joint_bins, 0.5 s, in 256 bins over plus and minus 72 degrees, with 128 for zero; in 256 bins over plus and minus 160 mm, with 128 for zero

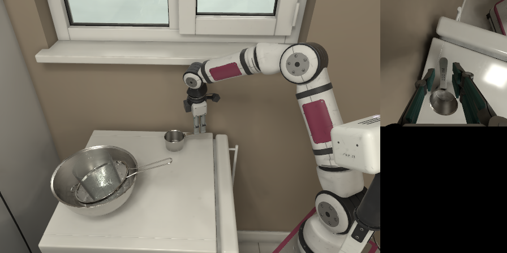R joints 18 32 29 90 -30 59 -41, 904 -15 91, 11 -16 -98, -88 44 -18, 36. Torso joints 298. Camera 235 644 791, 59 -54 -60, -68 -73 0

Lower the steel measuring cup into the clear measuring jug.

127 132 126 130 126 122 130 70 128
